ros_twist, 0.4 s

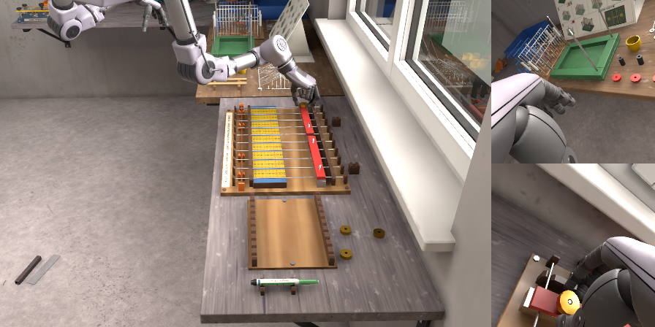R 485 -374 50, -1 0 -100, 47 -88 0, 28, tips 15 25 124, 22 69 126, 5 68 125, -11 40 62, -27 37 56. L 487 386 190, 0 0 -100, -100 0 0, 96, tips 15 12 123, 26 -105 124, 5 -106 125, -16 -106 122, -40 -102 103. Base. Camera -790 -1170 743, 65 54 -53, 63 -77 -1

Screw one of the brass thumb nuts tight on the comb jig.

right_twist: {linear: {x: 0.000, y: 0.001, z: 0.000}, angular: {x: 0.00, y: 0.01, z: 2.01}}
right_gripper: {position: 0.028}
right_thumb: {thumb_x: 0.000, thumb_y: 0.000, thumb_z: 0.000}
right_index: {index_x: 0.000, index_y: 0.000, index_z: 0.000}
right_middle: {middle_x: 0.000, middle_y: 0.000, middle_z: 0.000}
right_ring: {ring_x: 0.001, ring_y: -0.001, ring_z: 0.004}
right_little: {little_x: 0.000, little_y: 0.002, little_z: 0.005}
left_twist: {linear: {x: 0.000, y: 0.000, z: 0.000}, angular: {x: 0.00, y: 0.00, z: 0.00}}
left_gripper: {position: 0.096}
left_thumb: {thumb_x: 0.000, thumb_y: 0.000, thumb_z: 0.000}
left_index: {index_x: 0.000, index_y: 0.000, index_z: 0.000}
left_middle: {middle_x: 0.000, middle_y: 0.000, middle_z: 0.000}
left_ring: {ring_x: 0.000, ring_y: 0.000, ring_z: 0.000}
left_little: {little_x: 0.000, little_y: 0.000, little_z: 0.000}
cmd_vel: {linear: {x: 0.000, y: 0.000}, angular: {z: 0.000}}
